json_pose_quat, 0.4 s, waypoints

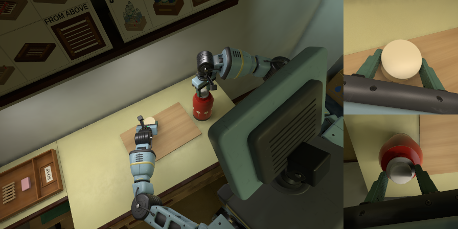R 578 -156 1029, -1 0 -100, 4 100 0, 53. L 713 135 844, 59 -44 -68, -61 -79 0, 69. Base. Camera 177 263 1853, 43 -23 -87, -62 -78 -10
{"right": {"position": [0.578, -0.156, 1.029], "rotation": [0.004, -0.021, -1.000, 0.001], "gripper": 0.053}, "left": {"position": [0.713, 0.135, 0.844], "rotation": [0.127, 0.867, -0.295, 0.381], "gripper": 0.069}, "base": [0.000, 0.000, 0.000]}

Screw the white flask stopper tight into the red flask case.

{"right": {"position": [0.578, -0.156, 1.028], "rotation": [0.007, 0.274, -0.962, 0.001]}, "left": {"rotation": [0.125, 0.868, -0.290, 0.382], "gripper": 0.060}}
